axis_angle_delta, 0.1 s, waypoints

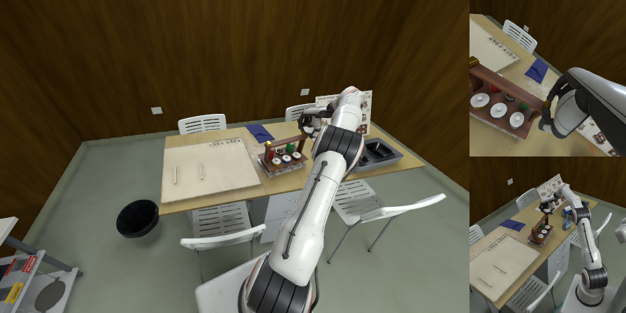R 602 -553 194, 1 9 -100, 100 -3 1, 9, tips 24 44 155, 25 86 157, 9 64 89, -14 61 79, -31 60 72. Base. Head -24 43. Camera 17 120 794, 66 -29 -69, -40 -91 0

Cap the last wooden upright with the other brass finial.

position: 0.0 0.0 0.0; rotation: -0.79 -0.57 0.23 0.4; gripper: 0.0; thumb: 0.2 2.1 -1.0; index: 0.4 -2.0 -1.1; middle: 0.0 0.0 0.0; ring: -0.1 0.0 0.0; little: 0.1 0.0 0.0
base: 0.0 0.0 0.0
head: -0.1 0.0
